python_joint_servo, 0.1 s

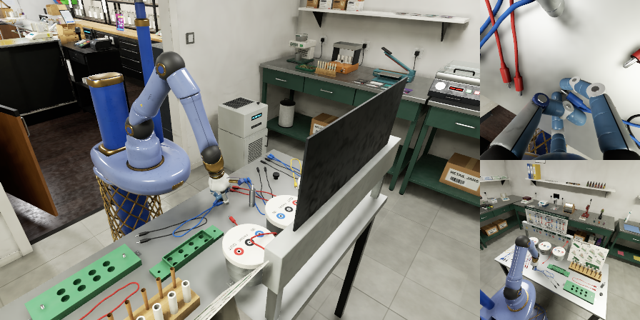R joints -9 32 3 128 -142 -20 -112, 412 132 13, 2 25 -97, -6 -97 -25, 21, tips 0 29 102, 13 1 144, -14 2 144. Torso joints 580. Base. Camera 1102 -564 794, -57 64 -51, 75 67 2
arm.servo_j([-0.154, 0.552, 0.048, 2.237, -2.471, -0.354, -1.949])
arm.gripper.move(0.021)
arm.move_thumb(0.000, 0.029, 0.102)
arm.move_index(0.013, 0.001, 0.144)
arm.move_middle(-0.014, 0.002, 0.144)
torso.move(0.580)
base.move(0.000, 0.000, 0.000)

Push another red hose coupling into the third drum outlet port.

arm.servo_j([-0.153, 0.552, 0.049, 2.237, -2.470, -0.353, -1.950])
arm.gripper.move(0.022)
arm.move_thumb(0.000, 0.029, 0.103)
arm.move_index(0.013, 0.006, 0.147)
arm.move_middle(-0.013, 0.007, 0.147)
